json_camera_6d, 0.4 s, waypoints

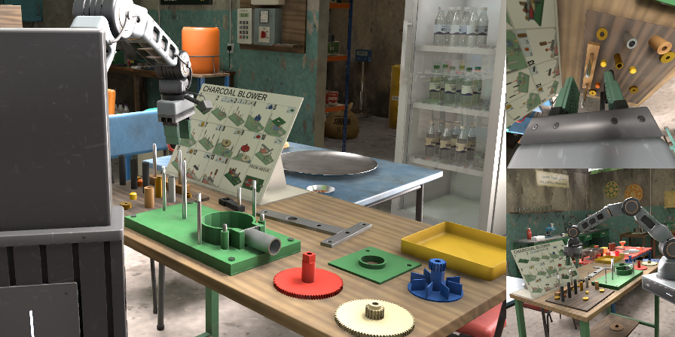R -193 -83 1621, 4 94 34, -43 32 -84, 43. Base. Camera 474, 1 -97 -24
{"arm": {"position": [-0.193, -0.083, 1.621], "rotation": [0.903, 0.114, -0.413, -0.427, 0.324, -0.844], "gripper": 0.043}, "base": [0.000, 0.000, 0.000]}

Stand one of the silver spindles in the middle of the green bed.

{"arm": {"position": [-0.192, -0.082, 1.620], "rotation": [0.907, 0.113, -0.406, -0.420, 0.327, -0.847], "gripper": 0.044}, "base": [0.031, 0.000, 0.032]}
